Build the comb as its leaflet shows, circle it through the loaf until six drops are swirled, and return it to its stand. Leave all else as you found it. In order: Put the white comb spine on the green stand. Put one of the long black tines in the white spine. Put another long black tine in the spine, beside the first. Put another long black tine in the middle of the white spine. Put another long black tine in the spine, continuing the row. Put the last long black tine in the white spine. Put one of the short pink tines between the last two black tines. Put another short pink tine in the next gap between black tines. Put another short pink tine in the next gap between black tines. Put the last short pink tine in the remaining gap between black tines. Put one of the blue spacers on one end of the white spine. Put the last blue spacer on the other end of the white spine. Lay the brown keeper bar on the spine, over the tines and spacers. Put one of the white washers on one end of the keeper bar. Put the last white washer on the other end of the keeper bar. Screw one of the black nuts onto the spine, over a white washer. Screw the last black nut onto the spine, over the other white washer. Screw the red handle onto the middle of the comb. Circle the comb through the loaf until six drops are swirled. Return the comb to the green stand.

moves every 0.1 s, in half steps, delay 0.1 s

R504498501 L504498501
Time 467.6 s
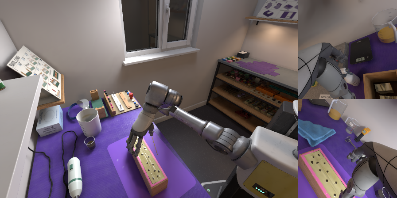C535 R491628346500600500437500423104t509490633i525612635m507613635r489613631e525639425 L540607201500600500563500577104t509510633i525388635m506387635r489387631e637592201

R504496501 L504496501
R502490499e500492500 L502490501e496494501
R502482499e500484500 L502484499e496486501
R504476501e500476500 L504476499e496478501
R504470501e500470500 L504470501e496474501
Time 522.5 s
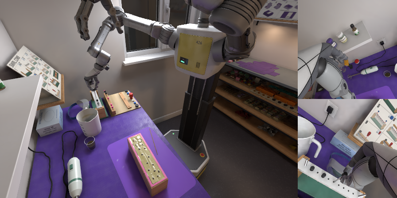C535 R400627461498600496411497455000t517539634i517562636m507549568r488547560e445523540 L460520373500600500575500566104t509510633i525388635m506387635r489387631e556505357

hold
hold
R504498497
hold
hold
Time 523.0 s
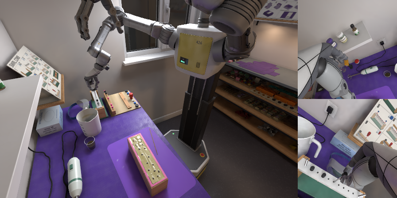C535 R400627461498600496411497455000t517539634i517562636m507549568r488547560e445523540 L460520373500600500575500566104t509510633i525388635m506387635r489387631e556505357

R504496500
hold
R504506500
R504524500e490512481
R504540500e486518472
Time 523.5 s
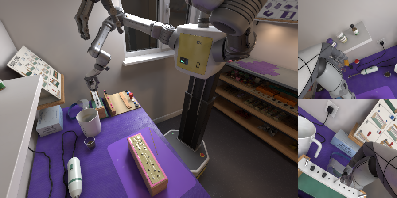C535 R401629461498600496411497455000t517539634i517562636m507549568r488547560e444524539 L460520373500600500575500566104t509510633i525388635m506387635r489387631e556505357

R503554499
R503552499
R504542500
R503526502t501505499i501495499
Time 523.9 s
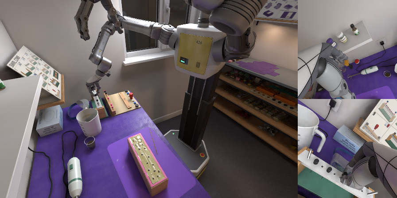C535 R400640461498600497411497455000t517539634i517562636m507549568r488547560e441529535 L460520373500600500575500566104t509510633i525388635m506387635r489387631e556505357

Rt500499500i500499500
Ri500501500
hold
Rt500500499i500501500
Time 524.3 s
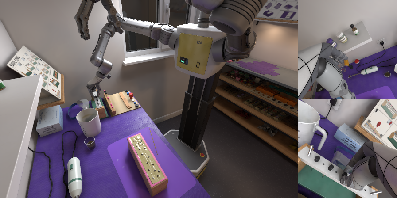C535 R400641461498600496411497455003t516537635i517563636m507549568r488547560e441531534 L460520373500600500575500566104t509510633i525388635m506387635r489387631e556505357

Rt500499500
Rt499497500i499503499
R504498500t500498500
Rm500500502r500499503
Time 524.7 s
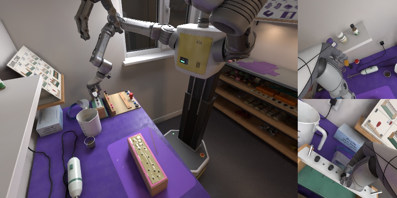C535 R400641461498600496411497455006t516535634i517565635m507549568r488547560e441531534 L460520373500600500575500566104t509510633i525388635m506387635r489387631e556505357

Rm500498507r501497506
R503484502t500498500i500502500m500499505r501497507
R506462506m500498505r500498507
R517462523m500498504
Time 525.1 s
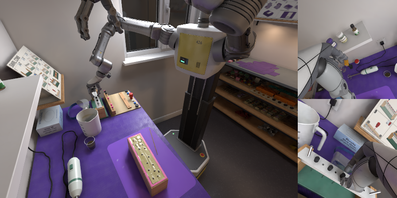C535 R401638461498600496411497455008t516533634i517568635m507547574r489544568e442528536 L460520373500600500575500566104t509510633i525388635m506387635r489387631e556505357

R532492557502500501500m500499504r500500503
R543516582
R547528588503502499500m500501502
R542528576r500500501e517508544
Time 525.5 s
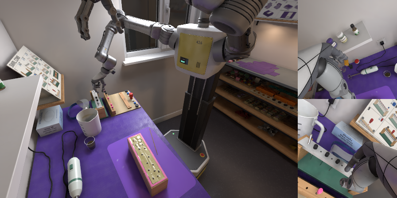C535 R408640477497600498411497455008t516533634i517568635m507546578r489544571e447529550 L461520373500600500575500566104t509510633i525388635m506387635r489387631e556505357

R534522558m499501502e513504530
R523512536503500499500
R513504514
hold
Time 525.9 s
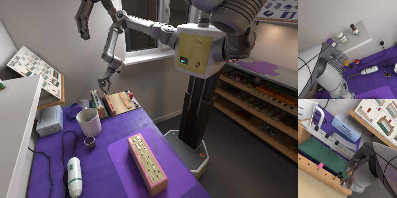C535 R413643485498600499411497455009t516533634i517568635m506547580r489544571e449529555 L460520373500600500575500566104t509510633i525388635m506387635r489387631e556505357

hold
hold
hold
R500506491
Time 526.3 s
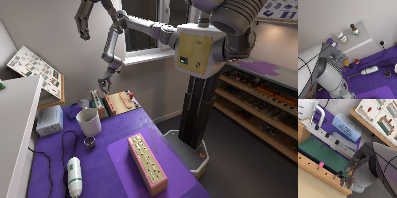C535 R413643485498600499411498455009t516533634i517568635m506547580r489544571e449529555 L460520373500600500575500566104t509510633i525388635m506387635r489387631e556505357

R499514481
R500520484
R501520494
R503510499
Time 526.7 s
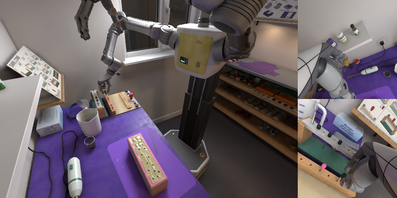C535 R412648482498600499411498455009t516533634i517568635m506547580r489544571e447532551 L460520373500600500575500566104t509510633i525388635m506387635r489387631e556505357

hold
hold
Rt500501500
Rt501505500i500497500
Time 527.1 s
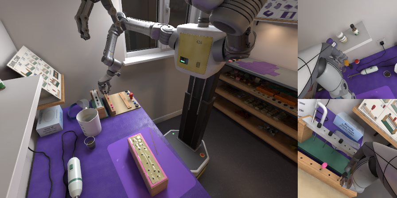C535 R412648483498600499411498455008t516533634i517568635m506547580r489544571e447532551 L461520373500600500575500566104t509510633i525388635m506387635r489387631e556505357

hold
Rt501504500i500497500
R504498500t501504500i500496500
hold
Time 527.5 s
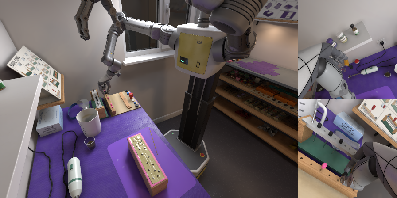C535 R412648483498600499411498455001t517538634i517565635m506547580r489544571e447532551 L460520373500600500575500566104t509510633i525388635m506387635r489387631e556505357

Rt500499500i500498500
Rt500503499i500497499r500500499
Rt501508497i501493497m500500497r500500497
Rt501511497i501492497
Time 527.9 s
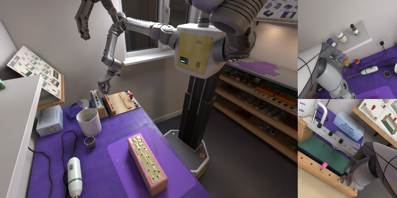C535 R412648483498600499411498455000t517539634i517563635m506547579r489544570e447532551 L460520373500600500575500566104t509510633i525388635m506387635r489387631e556505357

R503494499t501510497m500500496r500500497
R503474499t500509497i501492498m500500497r500500497
R504452500t500509497m500500497r500500497
R504436500t500508497m500500497r500500497
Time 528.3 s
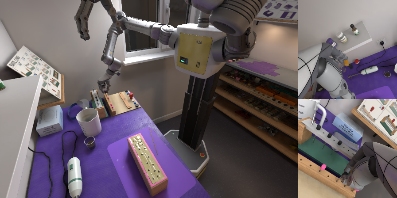C535 R412643483498600499411497455000t517540634i517563635m506547575r489544566e448529553 L460520373500600500575500566104t509510633i525388635m506387635r489387631e556505357

R503426499t500508497m500500497r500501497
R498416495t500509497m500500497r500501497
R492410486t500509497m500500497r500501497
R475422467t500509497m500500497e504472489
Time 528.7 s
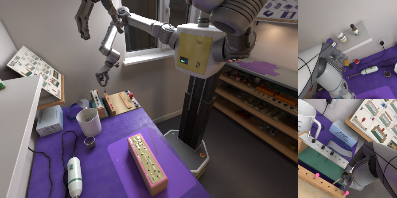C535 R411626481497600499411497455000t517540634i517563635m507548571r489545562e454522560 L461520373500600500575500566104t509510633i525388635m506387635r489387631e556505357

R457442450t500509498m500500497r500501498
R456468448500498500500t500509498m500501497r500502499
R466488458t500509497
R482498479t500509497
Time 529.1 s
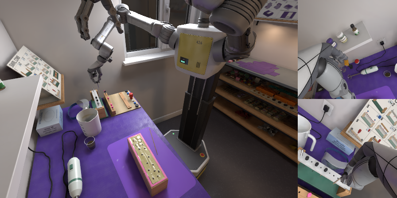C535 R402618471498600499411498455000t517540634i517563635m507549568r489547560e451519552 L460520372500600500575500566104t509510633i525388635m506387635r489387631e556505357

R498498495t500509497
Rt500508497
Rt500508497
R501498498499500502500t500508497
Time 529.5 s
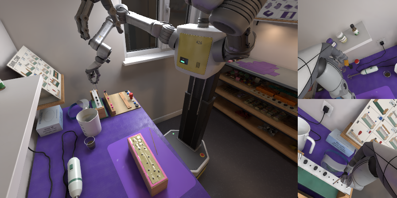C535 R401618471498600499411497455000t517540634i517563635m507549568r489547560e450520552 L461520373500600500575500566104t509510633i525388635m506387635r489387631e556505357

R489510496496500503500t500509498
R478522494493500505500t500509498
R480522498493500505500t500509498
R488518500495500504500t500509497
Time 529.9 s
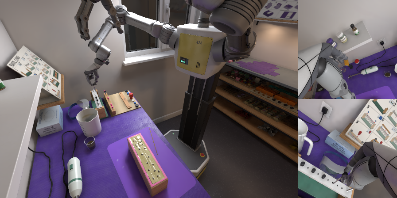C535 R397622470495600495411494455000t517540634i517563635m507549568r489547560e449522550 L460520373500600500575500566104t509510633i525388635m506387635r489387631e556505357

R497514501t500508497
R503512499t500508497
R504512497t500508497
R503512499t500508497
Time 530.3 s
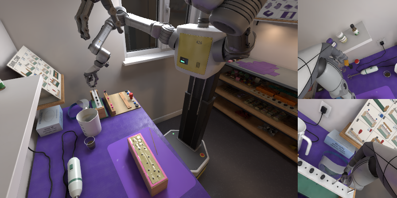C535 R396625470495600494411492455000t517540634i517563635m507549568r489547560e448523548 L461520373500600500575500566104t509510633i525388635m506387635r489387631e556505357

Rt500508498
Rt500508498
Rt500509498
Rt500509497
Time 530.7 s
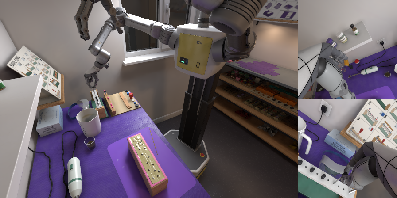C535 R396626470494600494411492455000t517540634i517563635m507549568r489547560e447524548 L460520373500600500575500566104t509510633i525388635m506387635r489387631e556505357

R504500500t500509497
R505516498t500508497
R503532499t500508497
R503548499t500508497
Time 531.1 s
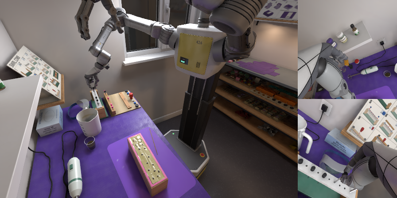C535 R396630469495600494411492455000t517540634i517563635m507549568r489547560e446526547 L461520373500600500575500566104t509510633i525388635m506387635r489387631e556505357

R503556499t500508498e481528469
R504548500t500508498
R504534500t500506498i501493498
R504516500t500502499i500498499
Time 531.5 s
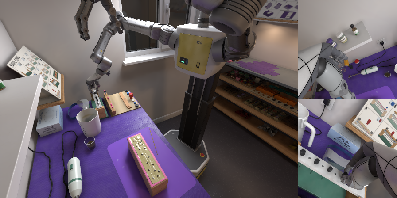C535 R396641469495600494411493455000t517539634i517563635m507549568r489547560e443531543 L460520373500600500575500566104t509510633i525388635m506387635r489387631e556505357

Rt500500499i500501500
Rt500499500
Ri500501500
Rt500499500i500501500
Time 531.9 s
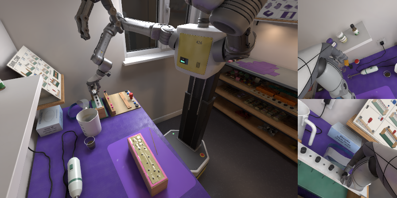C535 R396641469494600494411492455003t516538634i517565635m507549568r489547560e443532543 L460520373500600500575500566104t509510633i525388635m506387635r489387631e556505357

R503494502t500499500i500501500
R505474503t499497500i499503500
R508458509t499496500m500499505r500498504
R526476535501500498500m500499504r500499506
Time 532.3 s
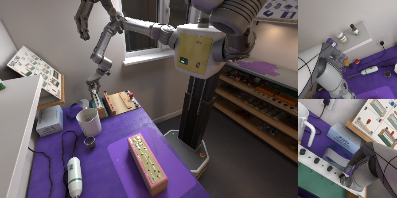C535 R397637470494600494411492455007t516535634i516567635m507548569r489546561e445529545 L460520373500600500575500566104t509510633i525388635m506387635r489387631e556505357

R542504565504502497500i500501500m500499508r500499506
R547524579506502497500m500500505r500499505
R546528577505500496500t500499500m500501505r500498504
R539524561505500496500m500500502r500499503
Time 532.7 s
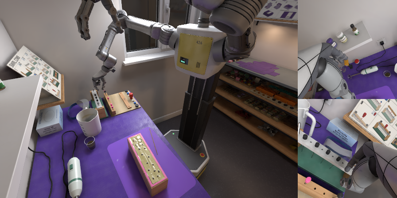C535 R406641486496600497411495455009t516533634i517569635m507548576r489544569e450529557 L461520373500600500575500566104t509510633i525388635m506387635r489387631e556505357

R530518544m500500502r500499502e509500517
R518508521m500500502
Rm500500502r500500501
R504498500m500500502
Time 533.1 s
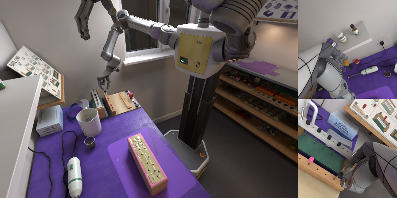C535 R409643492497600498411497455009t516533634i517569635m507547579r489543571e452529560 L460520373500600500575500566104t509510633i525388635m506387635r489387631e556505357

hold
hold
hold
R499506493
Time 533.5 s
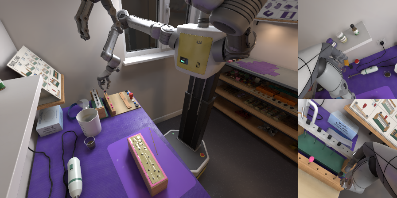C535 R409643492498600498411497455009t516533634i517569635m507547580r489543571e452529560 L460520373500600500575500566104t509510633i525388635m506387635r489387631e556505357

R499516486
R500520488
R502518497
R503510499
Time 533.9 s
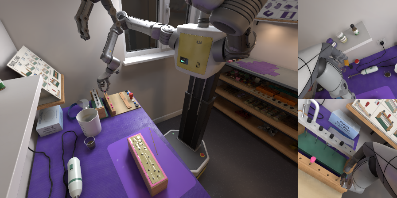C535 R409648490498600499411497455009t516533634i517569635m507547580r489543571e450531557 L460520373500600500575500566104t509510633i525388635m506387635r489387631e556505357

hold
hold
Ri500498500
Rt500503500i500495500
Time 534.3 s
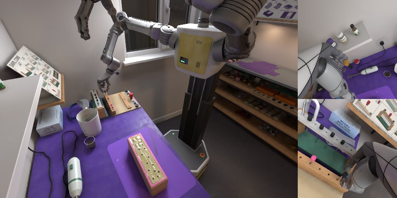C535 R409648490498600498411497455009t516533634i517568635m507547580r489543571e449532557 L460520373500600500575500566104t509510633i525388635m506387635r489387631e556505357

hold
Rt501503500i501495500
Rt501503500i501495500
Ri500495500
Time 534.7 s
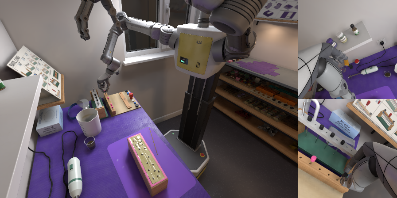C535 R408648490498600498411497455003t516536634i517562636m507547580r489543571e449532557 L460520373500600500575500566104t509510633i525388635m506387635r489387631e556505357

Rt500499500i500499499
Rt500504499i501495498m500500499r500500499
Rt501509498i502492497m500500496r500500497
Rt501510497i501491497
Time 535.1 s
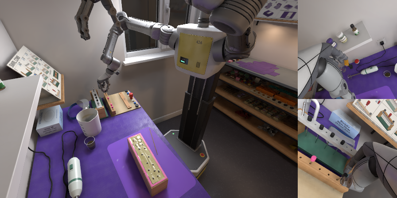C535 R409648490498600498411497455001t516536634i518560635m507547578r489544570e449532557 L460520373500600500575500566104t509510633i525388635m506387635r489387631e556505357

R503494499t501510497i501491497m500500497r500500497
R503474499t500509497m500500497r500500497
R504452500t501509497m500500497r500500497
R504438500t501509498m500500497r500500497
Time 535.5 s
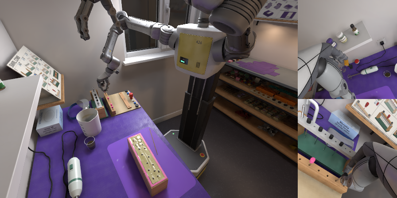C535 R408643490497600498410497456001t516537634i517560635m507548574r489544566e451529559 L460520373500600500575500566104t509510633i525388635m506387635r489387631e556505357

R504428500t501509498m500500497r500501497
R499416497t501509498m500500497r500501497
R491410488t501509497m500500497r500501497
R471422470t501509497m500500497
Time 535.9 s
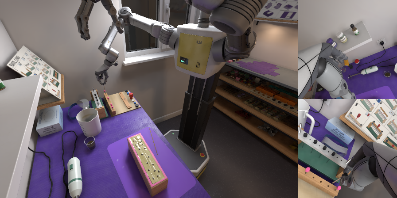C535 R407626489497600498410497456001t516537634i517560635m507548570r489545562e458523566 L461520373500600500575500566104t509510633i525388635m506387635r489387631e556505357

R454442456t500509497m500501497r500501498e480484461
R455468454t500509497r500502499e473484450
R464486461t500509497e474494456
R482494479t500509498
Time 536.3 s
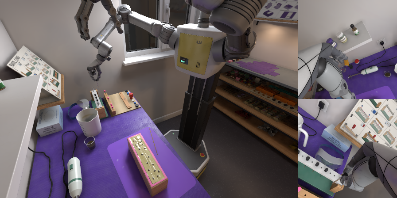C535 R398618480498600499410498455001t516537634i517560635m507549568r489547560e454521558 L460520372500600500575500566104t509510633i525388635m506387635r489387631e556505357

Rt500509498
Rt500509497
Rt500509497
R500500500t500509497
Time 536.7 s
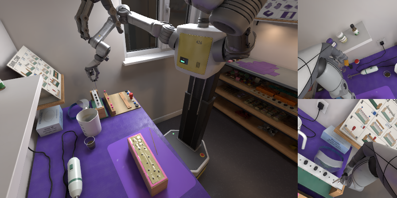C535 R397618480498600498410497456001t516537634i517560635m507549568r489547560e453521558 L461520373500600500575500566104t509510633i525388635m506387635r489387631e556505357

R489512496501500503500t500509497
R478522494500500504500t500509497
R480522495498500503500t500509497
R487516499t500509498
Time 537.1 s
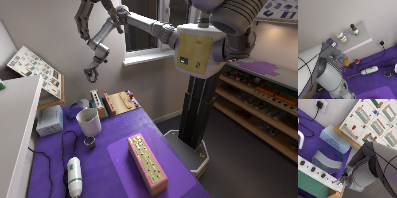C535 R393622478496600498411496455001t516537634i517560635m507549568r489547560e451522554 L460520372500600500575500566104t509510633i525388635m506387635r489387631e556505357

R495512502t500509498
R502512501t500509497
R504512500501500503500t500509497
R504512497t500509497
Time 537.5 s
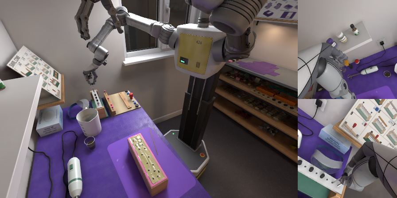C535 R392625479495600498411495456001t516537634i517560635m507549568r489547560e450523553 L461520373500600500575500566104t509510633i525388635m506387635r489387631e556505357

R504508497t500509497
Rt500508498
Rt500508498
Rt500508498
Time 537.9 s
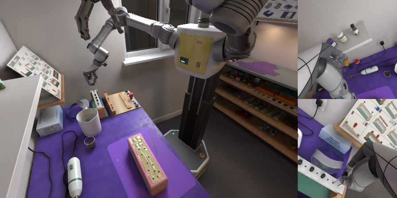C535 R392626478495600498411494455001t516537634i517560635m507549568r489547560e449524552 L460520373500600500575500566104t509510633i525388635m506387635r489387631e556505357

R503500502t500509497
R503490502t500509497
R506480501t500509497
R512472500t499507498i501492498
